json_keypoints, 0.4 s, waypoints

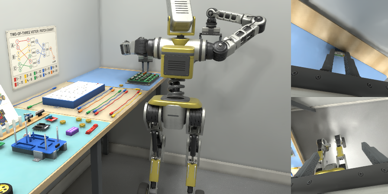R 309 -171 266, 0 -1 -100, 0 -100 1, 110. L 594 305 18, 9 1 -100, 19 -98 0, 26. Base. Camera -1693 -133 536, 94 18 -30, 19 -98 2
{"right": {"points": [309.3, -169.9, 386.2, 309.4, -105.9, 265.6, 309.3, -235.9, 266.7]}, "left": {"points": [584.1, 303.3, 137.9, 598.6, 282.6, 18.4, 590.1, 327.3, 18.3]}, "base": [0.0, 0.0, 0.000]}

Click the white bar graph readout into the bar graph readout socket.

{"right": {"points": [309.4, -170.9, 386.2, 309.5, -105.9, 266.2, 309.4, -235.9, 266.2]}, "left": {"points": [574.7, 294.8, 174.9, 589.0, 291.7, 55.4, 578.2, 308.8, 55.3]}, "base": [-0.2, -0.1, 0.000]}
